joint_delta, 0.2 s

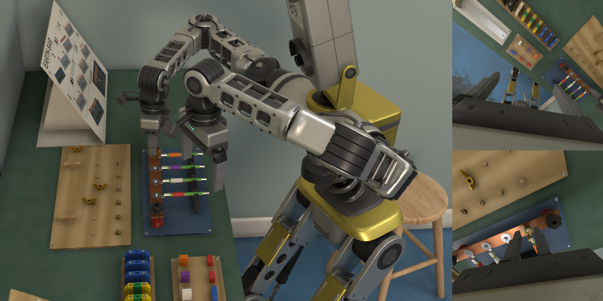R joints 61 93 -62 129 -90 88 73, 301 -364 75, 1 0 -100, -60 -80 -1, 26. L joints 131 19 -100 85 -52 97 -114, 402 45 311, 0 0 -100, 0 -100 0, 110. Torso joints 338. Base. Camera 986 986 1152, -46 -67 -58, -84 54 4

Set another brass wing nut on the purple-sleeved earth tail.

R510483520484513529393500 L500500500499500500500500 B500500500
